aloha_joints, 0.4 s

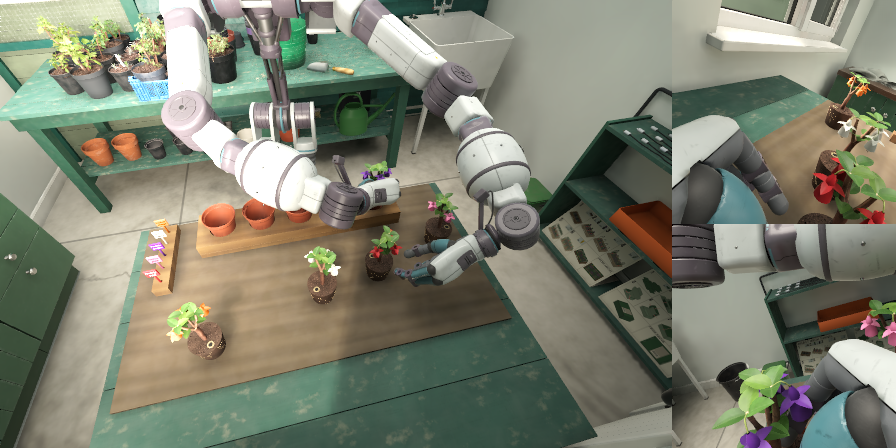R joints 76 -7 -84 55 126 -77 -25, 487 351 123, -77 -7 -64, -8 100 -1, 9, tips 22 37 153, 23 78 155, 9 54 92. L joints 63 49 -54 50 128 -77 -29, 733 411 102, -38 -66 -64, -87 49 1, 22, tips 21 -28 153, 22 -87 155, 9 -54 93. Torso joints 559. Base. Camera 1141 252 733, -64 -2 -76, -1 100 -1
[1.105, 0.863, -0.950, 0.870, 2.239, -1.344, -0.512, 0.18, 0.021, -0.028, 0.153, 0.022, -0.087, 0.155, 0.009, -0.054, 0.093, 1.330, -0.117, -1.474, 0.968, 2.202, -1.337, -0.440, 0.07, 0.022, 0.037, 0.153, 0.023, 0.078, 0.155, 0.009, 0.054, 0.092, 0.559, 0.000, 0.000, 0.000]

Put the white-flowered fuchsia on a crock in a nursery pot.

[1.106, 0.864, -0.949, 0.872, 2.239, -1.344, -0.511, 0.19, 0.021, -0.028, 0.153, 0.022, -0.087, 0.155, 0.009, -0.055, 0.093, 1.376, -0.193, -1.452, 0.756, 2.233, -1.444, -0.525, 0.15, 0.022, 0.031, 0.153, 0.022, 0.084, 0.155, 0.009, 0.054, 0.093, 0.559, 0.000, 0.000, 0.000]
